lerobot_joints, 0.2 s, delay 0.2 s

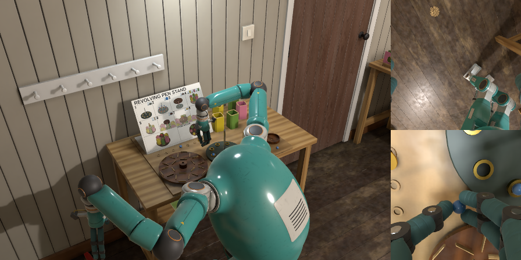R joints 127 95 -91 125 -77 82 73, 430 -283 852, 1 1 -100, -96 29 0, 6, tips 0 -11 146, 12 12 147, -12 12 147. L joints 116 141 -66 108 -65 110 -53, 261 548 1009, 0 0 -100, 61 -79 0, 126, tips 0 75 145, 12 -74 147, -12 -74 147. Torso joints 331. Base. Camera -521 1034 1998, 50 -67 -55, -81 -59 -3
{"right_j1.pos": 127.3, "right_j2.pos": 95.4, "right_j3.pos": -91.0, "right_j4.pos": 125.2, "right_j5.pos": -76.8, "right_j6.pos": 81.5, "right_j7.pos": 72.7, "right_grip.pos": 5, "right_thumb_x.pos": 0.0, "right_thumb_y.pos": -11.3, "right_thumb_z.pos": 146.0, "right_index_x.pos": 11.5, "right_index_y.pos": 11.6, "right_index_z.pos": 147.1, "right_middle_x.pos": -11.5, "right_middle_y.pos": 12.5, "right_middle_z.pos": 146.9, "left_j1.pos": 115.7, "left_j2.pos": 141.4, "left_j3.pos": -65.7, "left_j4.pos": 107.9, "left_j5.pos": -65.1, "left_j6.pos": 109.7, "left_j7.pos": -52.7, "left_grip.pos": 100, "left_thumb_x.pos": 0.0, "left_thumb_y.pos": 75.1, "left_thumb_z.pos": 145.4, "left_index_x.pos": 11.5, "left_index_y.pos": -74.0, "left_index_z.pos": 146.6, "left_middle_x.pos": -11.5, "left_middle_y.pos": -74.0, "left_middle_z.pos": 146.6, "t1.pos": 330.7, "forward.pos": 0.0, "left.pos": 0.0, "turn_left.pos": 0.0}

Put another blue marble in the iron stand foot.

{"right_j1.pos": 126.2, "right_j2.pos": 103.8, "right_j3.pos": -89.9, "right_j4.pos": 132.6, "right_j5.pos": -76.6, "right_j6.pos": 82.1, "right_j7.pos": 70.1, "right_grip.pos": 0, "right_thumb_x.pos": 0.0, "right_thumb_y.pos": -6.3, "right_thumb_z.pos": 144.2, "right_index_x.pos": 11.5, "right_index_y.pos": 8.0, "right_index_z.pos": 145.5, "right_middle_x.pos": -11.5, "right_middle_y.pos": 9.2, "right_middle_z.pos": 145.9, "left_j1.pos": 115.7, "left_j2.pos": 141.4, "left_j3.pos": -65.7, "left_j4.pos": 108.0, "left_j5.pos": -65.2, "left_j6.pos": 109.7, "left_j7.pos": -52.6, "left_grip.pos": 100, "left_thumb_x.pos": 0.0, "left_thumb_y.pos": 75.1, "left_thumb_z.pos": 145.4, "left_index_x.pos": 11.5, "left_index_y.pos": -74.0, "left_index_z.pos": 146.6, "left_middle_x.pos": -11.5, "left_middle_y.pos": -74.0, "left_middle_z.pos": 146.6, "t1.pos": 330.7, "forward.pos": 0.0, "left.pos": 0.0, "turn_left.pos": 0.0}
